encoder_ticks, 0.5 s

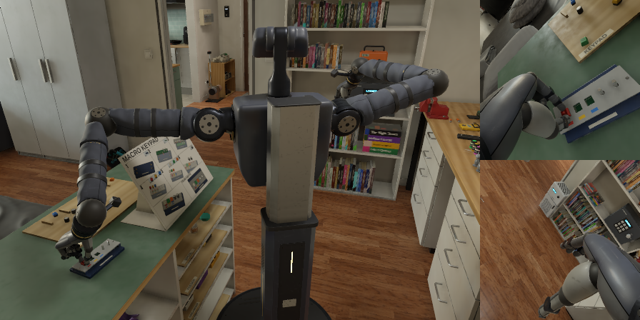R joints 10 107 1 118 92 -60 32, 461 -401 290, 0 0 -100, 100 0 0, 96, tips 15 -12 123, 21 106 124, 4 106 125, -13 107 122, -28 104 102. L joints -22 98 -127 101 116 83 43, -131 626 42, -1 -2 -100, -53 -85 2, 2, tips 16 -34 124, 16 -58 126, 7 -45 63, -10 -42 56, -22 -42 51. Torso joints 666. Base. Camera -983 264 714, 90 -12 -41, -14 -99 -2
2167,3268,2058,3393,3094,1371,2411,96,15,-12,123,21,106,124,4,106,125,-13,107,122,-28,104,102,1793,3161,603,3197,3368,2998,2538,2,16,-34,124,16,-58,126,7,-45,63,-10,-42,56,-22,-42,51,666,0,0,2048

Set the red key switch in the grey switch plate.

2167,3268,2058,3392,3094,1371,2410,96,15,-12,123,21,106,124,4,106,125,-13,107,122,-28,104,102,1792,3163,602,3199,3366,2998,2538,9,16,-30,124,15,-63,126,7,-45,62,-10,-42,55,-21,-41,52,666,0,0,2048
